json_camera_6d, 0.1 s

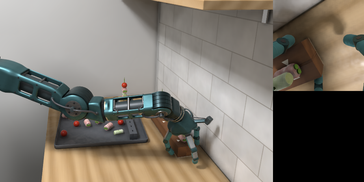R 181 211 1025, 25 88 41, -69 46 -57, 97, tips 0 -55 153, 50 29 153, -50 29 153. Base. Camera 587, 1 -94 -35
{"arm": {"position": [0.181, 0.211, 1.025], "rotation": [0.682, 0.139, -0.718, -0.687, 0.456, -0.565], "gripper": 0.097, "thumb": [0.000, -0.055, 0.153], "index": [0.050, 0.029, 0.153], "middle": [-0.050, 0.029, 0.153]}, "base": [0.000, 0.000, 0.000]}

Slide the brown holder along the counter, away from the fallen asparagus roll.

{"arm": {"position": [0.181, 0.214, 1.026], "rotation": [0.682, 0.138, -0.718, -0.687, 0.457, -0.565], "gripper": 0.077, "thumb": [0.000, -0.047, 0.153], "index": [0.040, 0.023, 0.153], "middle": [-0.040, 0.023, 0.153]}, "base": [0.000, 0.000, 0.000]}
